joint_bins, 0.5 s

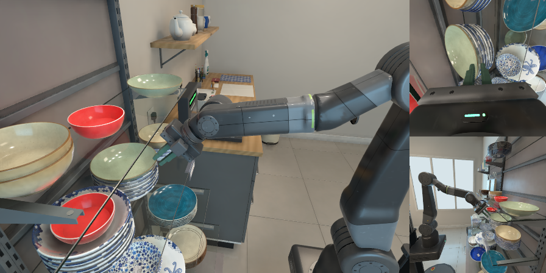R joints 5 14 88 6 33 82, 607 -98 138, 71 0 -71, -71 0 -71, 13. Torso joints 473. Camera 409 408 519, 12 -86 -50, -99 -15 2

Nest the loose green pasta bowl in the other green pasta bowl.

128 137 123 127 130 129 30 128
